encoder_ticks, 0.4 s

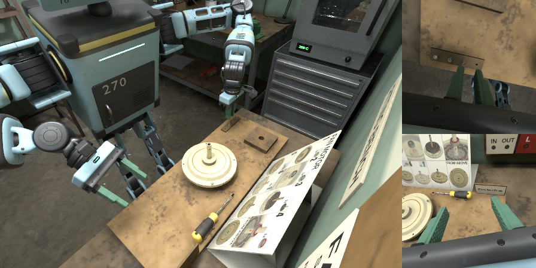R joints 125 73 -118 136 -141 43 64, 478 -244 229, 75 32 -58, 40 -92 1, 73. L joints 119 58 -121 122 -94 70 66, 384 279 94, 0 0 -100, 6 -100 0, 18. Torso joints 485. Base. Camera 807 -335 694, -50 51 -69, 73 69 -2
3470,2875,707,3591,447,2538,2772,73,3407,2711,666,3438,983,2840,2799,18,485,0,0,2048

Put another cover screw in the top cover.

3470,2875,707,3592,447,2538,2773,73,3357,2720,649,3427,929,2803,2817,18,485,0,0,2048
